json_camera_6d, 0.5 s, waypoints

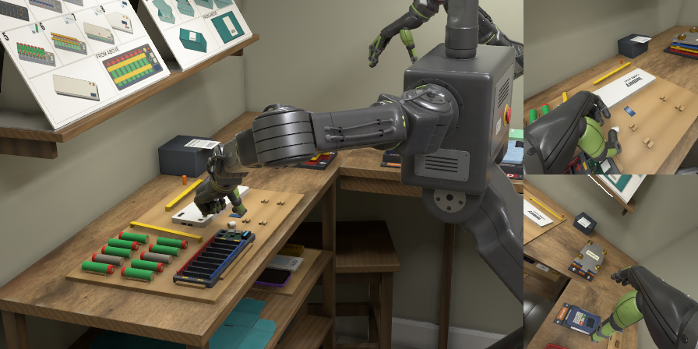R 344 -286 2049, 3 94 35, -90 -12 41, 96, tips 15 -12 123, 21 106 124, 4 106 125, -13 107 122, -28 104 102. L -70 82 1722, 31 71 63, 77 20 -61, 13, tips 17 -26 106, 18 -65 107, 6 -43 73, -10 -41 65, -22 -39 59. Base. Camera 721, -3 -94 -35
{"right": {"position": [0.344, -0.286, 2.049], "rotation": [-0.432, 0.325, -0.842, -0.902, -0.124, 0.415], "gripper": 0.096, "thumb": [0.015, -0.012, 0.123], "index": [0.021, 0.106, 0.124], "middle": [0.004, 0.106, 0.125], "ring": [-0.013, 0.107, 0.122], "little": [-0.028, 0.104, 0.102]}, "left": {"position": [-0.070, 0.082, 1.722], "rotation": [0.557, -0.671, 0.489, 0.769, 0.196, -0.608], "gripper": 0.013, "thumb": [0.017, -0.026, 0.106], "index": [0.018, -0.065, 0.107], "middle": [0.006, -0.043, 0.073], "ring": [-0.010, -0.041, 0.065], "little": [-0.022, -0.039, 0.059]}, "base": [0.000, 0.000, 0.000]}

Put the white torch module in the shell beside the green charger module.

{"right": {"position": [0.344, -0.286, 2.050], "rotation": [-0.431, 0.324, -0.842, -0.902, -0.122, 0.415], "gripper": 0.096, "thumb": [0.015, -0.012, 0.123], "index": [0.021, 0.106, 0.124], "middle": [0.004, 0.106, 0.125], "ring": [-0.013, 0.107, 0.122], "little": [-0.028, 0.104, 0.102]}, "left": {"position": [-0.071, 0.103, 1.730], "rotation": [0.665, -0.677, 0.317, 0.614, 0.253, -0.748], "gripper": 0.011, "thumb": [0.017, -0.028, 0.106], "index": [0.018, -0.066, 0.108], "middle": [0.006, -0.043, 0.074], "ring": [-0.010, -0.040, 0.067], "little": [-0.021, -0.039, 0.059]}, "base": [0.000, 0.000, 0.000]}
